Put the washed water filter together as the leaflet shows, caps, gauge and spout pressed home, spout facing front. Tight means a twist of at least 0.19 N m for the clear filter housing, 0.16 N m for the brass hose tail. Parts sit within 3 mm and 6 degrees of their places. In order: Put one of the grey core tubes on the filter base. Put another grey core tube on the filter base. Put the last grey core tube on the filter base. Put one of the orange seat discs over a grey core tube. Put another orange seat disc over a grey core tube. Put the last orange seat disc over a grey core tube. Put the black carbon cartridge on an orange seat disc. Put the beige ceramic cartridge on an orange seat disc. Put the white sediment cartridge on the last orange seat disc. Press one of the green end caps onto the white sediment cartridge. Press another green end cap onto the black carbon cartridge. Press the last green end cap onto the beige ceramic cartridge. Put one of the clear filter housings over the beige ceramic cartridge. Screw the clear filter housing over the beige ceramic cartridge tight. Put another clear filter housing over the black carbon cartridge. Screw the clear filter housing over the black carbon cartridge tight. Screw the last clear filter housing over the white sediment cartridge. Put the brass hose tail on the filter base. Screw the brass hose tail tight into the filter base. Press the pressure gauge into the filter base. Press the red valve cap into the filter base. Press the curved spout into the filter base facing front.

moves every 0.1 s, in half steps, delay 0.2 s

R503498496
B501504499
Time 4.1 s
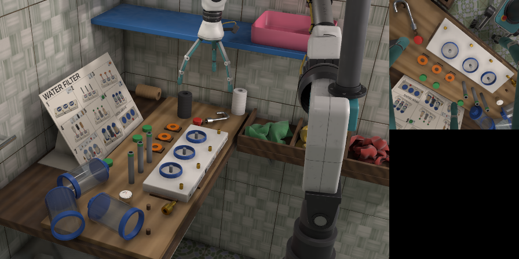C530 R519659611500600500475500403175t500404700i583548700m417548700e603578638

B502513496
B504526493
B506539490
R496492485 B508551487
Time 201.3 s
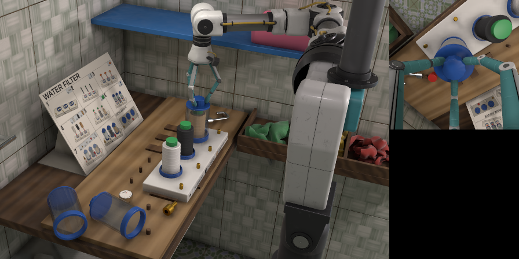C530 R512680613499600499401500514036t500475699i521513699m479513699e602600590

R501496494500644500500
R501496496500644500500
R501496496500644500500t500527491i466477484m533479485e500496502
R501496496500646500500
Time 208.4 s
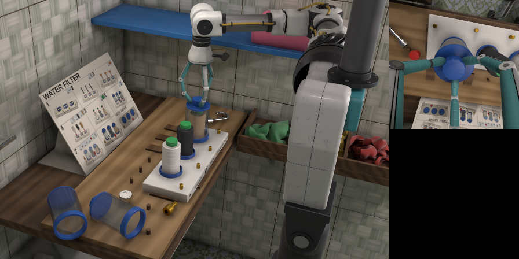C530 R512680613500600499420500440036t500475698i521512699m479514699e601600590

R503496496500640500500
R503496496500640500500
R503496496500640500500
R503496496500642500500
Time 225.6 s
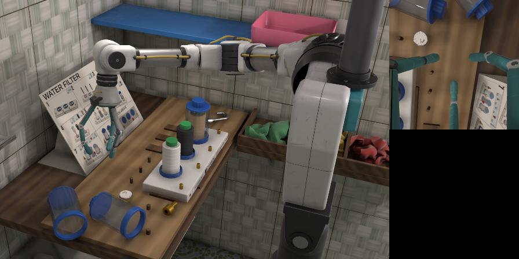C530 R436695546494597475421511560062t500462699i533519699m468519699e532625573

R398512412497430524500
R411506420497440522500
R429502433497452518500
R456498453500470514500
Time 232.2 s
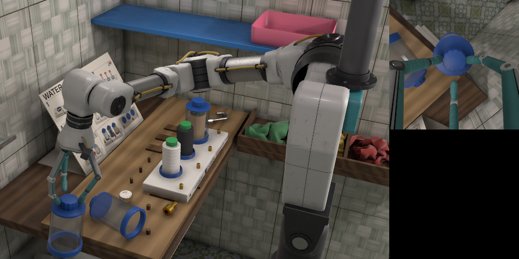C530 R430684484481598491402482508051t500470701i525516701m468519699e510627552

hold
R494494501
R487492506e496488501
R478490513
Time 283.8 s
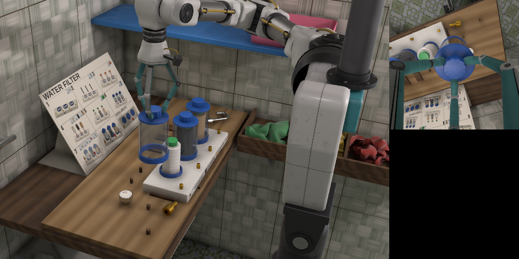C530 R481649540499600499410499456036t500476698i522513699m480512699e558596590

R545496579502424500500
R535506562502440498500
R524510540502460498500
hold
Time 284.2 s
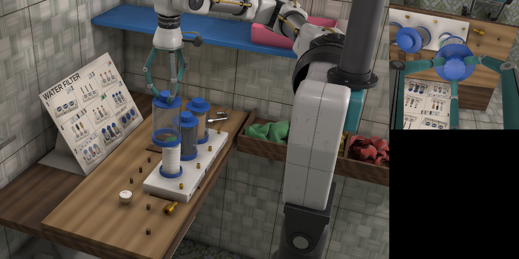C530 R489647556499600499441499419036t500476698i522513699m480512699e572596592

R505500505500492500500t500526491i466479485
hold
hold
R501496496
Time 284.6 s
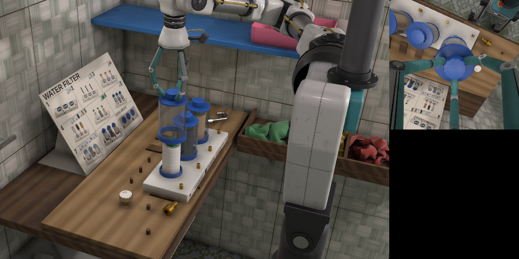C530 R491649560500600499452500412036t500476698i522513699m480512699e575596592

hold
hold
hold
R501496494
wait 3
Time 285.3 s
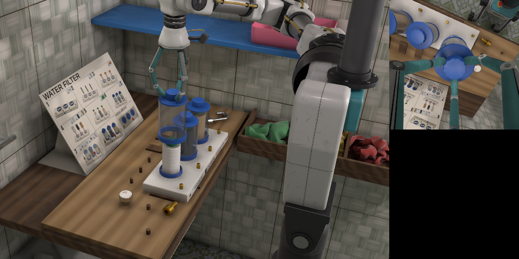C530 R491649559500600499452499412036t500476698i522513699m480512699e574596592

hold
R502506500
R502522502
R502548502
R502574498
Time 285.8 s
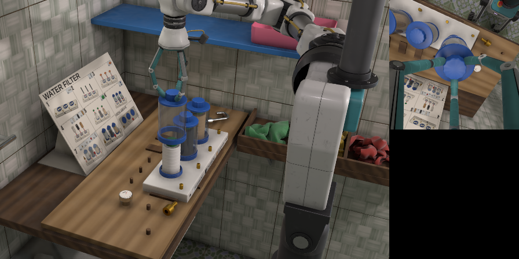C530 R491650560500600499452499412036t500476698i522513699m480512699e575596592

R501598496500500502500
R501612496
R503604496
R503584496
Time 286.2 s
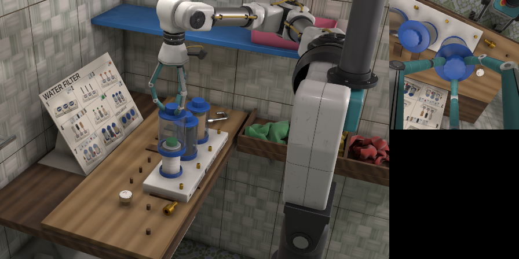C530 R491665560500600499452499412036t500476698i522513699m479512699e577601592

R503556496
R500536498
R500518498
R500506498
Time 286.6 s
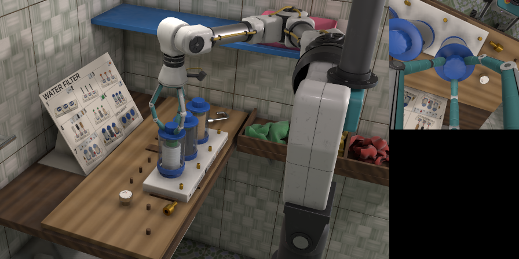C530 R491678560500600499452499412036t500476698i522513699m480512699e578605592

hold
hold
R501500496500546500500e504494501
R501500496500592498500
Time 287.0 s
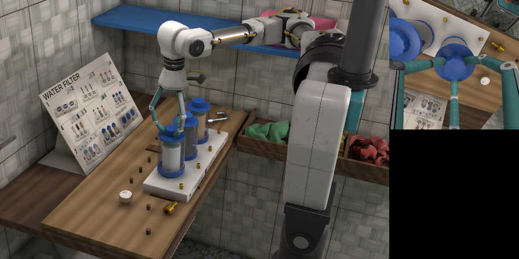C530 R491679560499600499452499412036t500476698i522514699m480512699e578606592

R501500496498630498500
R501500496498640498500t500526492i465479484m532478485
R501500496498644500500
R501500496498644500500e510498501
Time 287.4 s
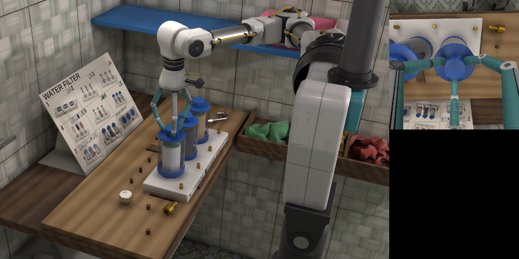C530 R491679560500600499410499456036t500476698i522513699m480512699e578606592

R501500496498644500500
R500500498498644498500
R500500498498644498500
R500500498498644498500
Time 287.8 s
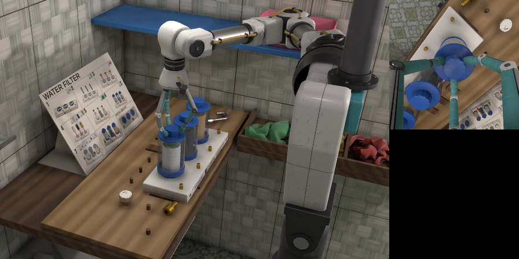C530 R491679560499600499407500538036t500475699i522513699m479512699e578606592

R500500498500644500500
R500500498500644500500e506502499
R498500498500644500500
R498500498498644500500
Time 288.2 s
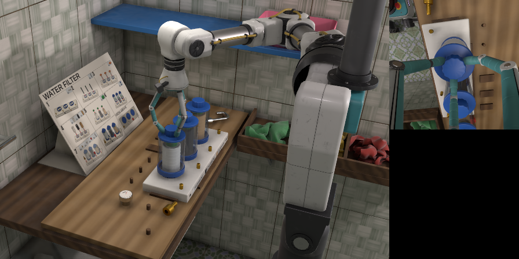C530 R492679560499600499466501594036t500475699i522513698m479511699e578607592

R498500498498644500500e508496501
R498500498498636500500i467480485m534480486
R498500498500598500500
R498500498500554500500
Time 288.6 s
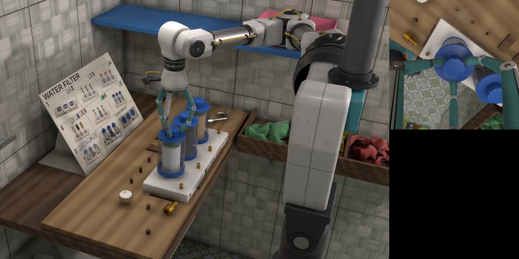C530 R491679560499600499546502589036t500475699i521513698m479511699e578606592

hold
hold
R500500500
hold
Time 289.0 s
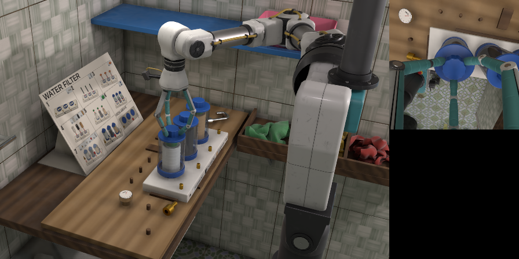C530 R491679560499600499566501575036t500475699i521513698m479511699e578607592

R500496498
Ri468478485m534481485
hold
hold
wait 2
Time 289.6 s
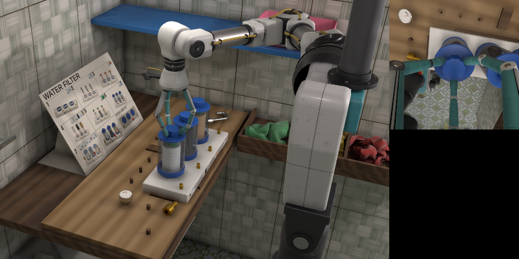C530 R491679560499600499566501575037t500475699i521513698m479511699e578607592

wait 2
R500500498t500519495i477484491m525486491
R500500500t500506499i493495498m507496498
R498502500t500499500i501500500m499500500
Rt500499500i501501500m499501500
R500502498500498500500t500499500i502501500m499501500
R500500498500490500500t500498500i502501500
R502498498500452500500t500495500i504502500m496503500
R502498498502408500500t500495500i504502501m496504500
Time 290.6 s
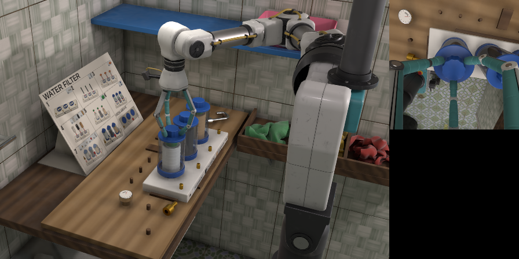C530 R491680560499600499565502576042t500473699i523514699m475513699e578607592

R501498496502376502500m496504500
R501498496502362502500
R501498496502358502500i501500500
R500498498502358502500e504492501
